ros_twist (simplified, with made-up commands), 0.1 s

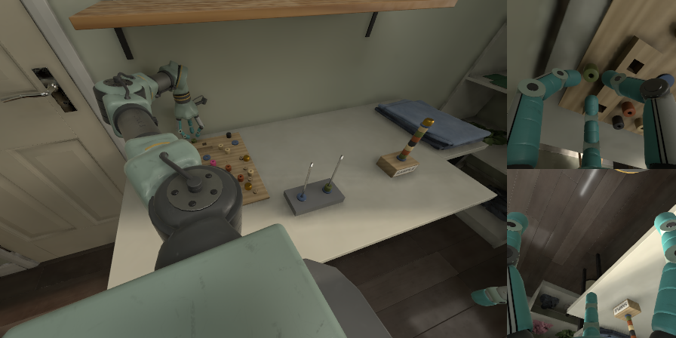R 451 -34 227, 0 0 -100, 0 100 0, 142, tips 0 -82 147, 71 41 147, -71 41 147. L 73 813 62, 0 0 -100, 81 -58 0, 29, tips 0 22 147, 20 -11 147, -19 -11 147. Base. Head 67 46. Camera 54 78 551, 27 64 -72, 92 -38 0

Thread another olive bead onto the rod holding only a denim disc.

right_twist: {linear: {x: 0.000, y: 0.000, z: 0.000}, angular: {x: 0.00, y: 0.00, z: 0.00}}
right_gripper: {position: 0.142}
right_thumb: {thumb_x: 0.000, thumb_y: 0.000, thumb_z: 0.000}
right_index: {index_x: 0.000, index_y: 0.000, index_z: 0.000}
right_middle: {middle_x: 0.000, middle_y: 0.000, middle_z: 0.000}
left_twist: {linear: {x: 0.000, y: -0.005, z: -0.042}, angular: {x: 0.00, y: 0.00, z: 0.00}}
left_gripper: {position: 0.029}
left_thumb: {thumb_x: 0.000, thumb_y: 0.000, thumb_z: 0.000}
left_index: {index_x: 0.000, index_y: 0.000, index_z: 0.000}
left_middle: {middle_x: 0.000, middle_y: 0.000, middle_z: 0.000}
cmd_vel: {linear: {x: 0.000, y: 0.000}, angular: {z: 0.00}}
head: {pan: 0.00, tilt: 0.00}
